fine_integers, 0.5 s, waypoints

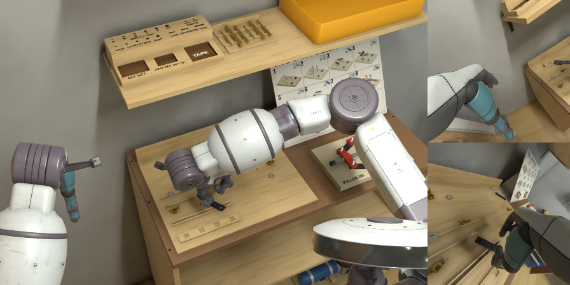R 667 110 60, -12 -5 -99, 46 -89 -1, 13, tips 24 35 133, 26 82 135, 9 55 93. L 643 495 317, 0 0 -100, -100 0 0, 119, tips 22 14 152, 30 -130 154, 6 -130 154. Base. Camera -136 444 1195, 64 -26 -72, -40 -92 -2
66723,11013,5974,30218,7344,-1987,1330,2420,3465,13310,2595,8197,13499,879,5473,9260,64331,49548,31719,22209,-22181,-16,11900,2152,1358,15193,2991,-12963,15359,582,-13016,15447,0,0,0

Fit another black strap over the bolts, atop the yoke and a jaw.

67964,11712,1332,30067,8045,-1976,1305,2428,3461,13315,2596,8203,13495,880,5475,9272,64357,49519,31707,22209,-22182,-16,11900,2152,1358,15193,2991,-12963,15359,582,-13016,15447,-3,9,1
